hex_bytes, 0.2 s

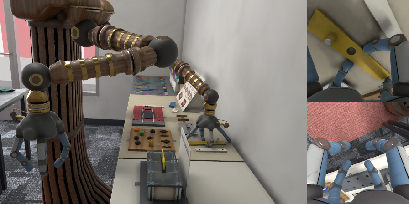R -325 446 728, 0 100 0, 93 0 37, 60, tips 0 -40 179, 40 0 179, 0 40 179, -40 0 179. L 334 644 1353, 0 100 0, 15 0 -99, 42, tips 0 31 163, 146 0 157, 0 -30 163, -140 0 163. Base. Camera 644, 2 29 96, 100 -5 0

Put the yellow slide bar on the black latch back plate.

8047FD7FE800800800B1C800800800800800800800800800800800800800800800800800800CE38007ED7EA7E98008108008387C5800800800800800800
